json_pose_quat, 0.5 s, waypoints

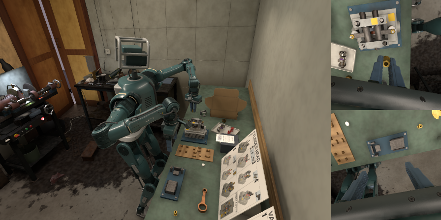R 359 -361 283, -1 1 -100, -2 -100 -1, 80. L 391 125 190, 1 1 -100, -93 36 0, 13. Base. Camera 552 -1034 882, -26 82 -51, 96 27 -6
{"right": {"position": [0.359, -0.361, 0.283], "rotation": [0.003, -1.000, 0.009, 0.006], "gripper": 0.080}, "left": {"position": [0.391, 0.125, 0.190], "rotation": [0.004, -0.567, 0.824, 0.001], "gripper": 0.013}, "base": [0.000, 0.000, 0.000]}

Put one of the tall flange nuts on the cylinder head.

{"right": {"rotation": [0.004, -1.000, 0.009, 0.007]}, "left": {"position": [0.389, 0.048, 0.166], "rotation": [0.001, -0.601, 0.799, -0.003], "gripper": 0.000}}
